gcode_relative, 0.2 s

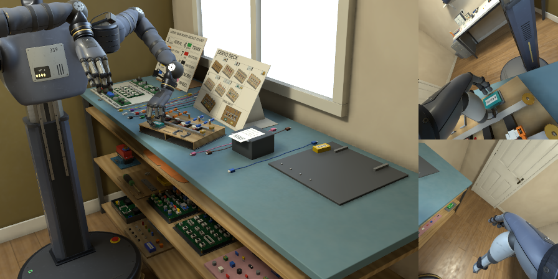R 435 73 1168, 0 0 -100, 100 0 0, 96, tips 15 -12 123, 21 106 124, 4 106 125, -13 107 122, -28 104 102. L 82 397 863, -1 0 -100, -28 96 0, 39, tips 15 -20 125, 24 -74 126, 6 -74 125, -10 -40 66, -21 -39 59. Base. Camera 1735 -339 1544, -79 47 -40, 53 85 -5

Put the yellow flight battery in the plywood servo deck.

T2 G91 G1 X3.1 Y0.9 Z16.3 A0.0 B0.0 C1.0 S39.2
